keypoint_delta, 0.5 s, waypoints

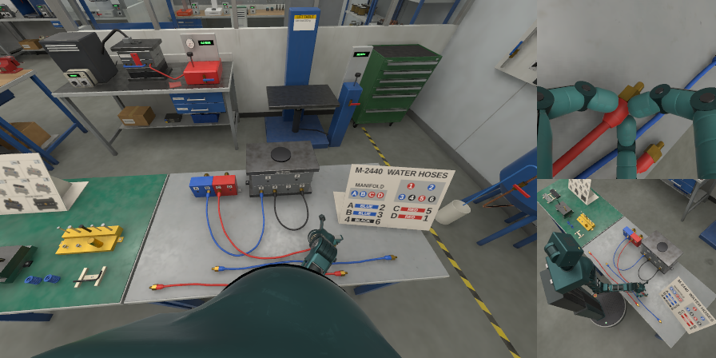R 275 780 266, 62 77 15, 58 -32 -75, 13, tips 0 -17 137, 9 5 134, -15 8 136. Base. Camera 819, 0 78 63, 100 0 0

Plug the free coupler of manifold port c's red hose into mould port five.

R473431545498491523491496552t500510493i499499500m511489489 B500500500
